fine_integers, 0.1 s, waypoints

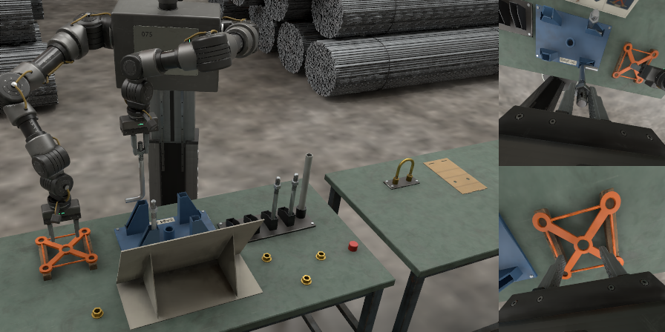R 508 -304 89, 0 0 -100, 33 -94 0, 64. L 379 -68 340, 0 0 -100, 35 -94 0, 24. Base. Camera 1850 148 1230, -84 8 -54, 5 100 7
50836,-30439,8884,30942,5324,18,6409,37867,-6808,33991,-30900,-5610,-12,2385,0,0,0

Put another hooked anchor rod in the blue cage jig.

50802,-30439,8901,31025,5359,-89,6409,37919,-6810,32142,-30871,-5505,47,0,-1,-2,-4
